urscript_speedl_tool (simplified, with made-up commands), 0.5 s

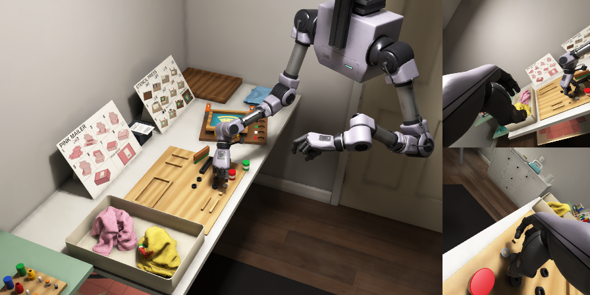R 32 1383 1669, 1 100 -1, -12 -1 -99, 19, tips 16 23 109, 23 70 110, 5 43 74, -11 40 66, -27 38 59. L 307 1038 1395, -52 84 12, 82 54 -20, 40, tips 15 -19 124, 23 -74 126, 5 -74 125, -11 -40 66, -27 -38 59. Base. Camera 1450, 1 59 81, 100 -1 0

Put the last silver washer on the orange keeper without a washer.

right: speedl(in_tool([-0.002, 0.007, 0.007, 0.01, 0.00, 0.02]), a=5)
right: rq_move(205)
right: set_thumb([0.000, 0.000, 0.000])
right: set_index([0.000, 0.000, 0.000])
right: set_middle([0.000, 0.000, 0.000])
right: set_ring([0.000, 0.000, 0.000])
right: set_little([0.000, 0.000, 0.000])
left: speedl(in_tool([0.000, 0.000, 0.000, 0.00, 0.00, 0.00]), a=5)
left: rq_move(149)
left: set_thumb([0.000, 0.000, 0.000])
left: set_index([0.000, 0.000, 0.000])
left: set_middle([0.000, 0.000, 0.000])
left: set_ring([0.000, 0.000, 0.000])
left: set_little([0.000, 0.000, 0.000])
set_base([0.000, 0.000, 0.000])
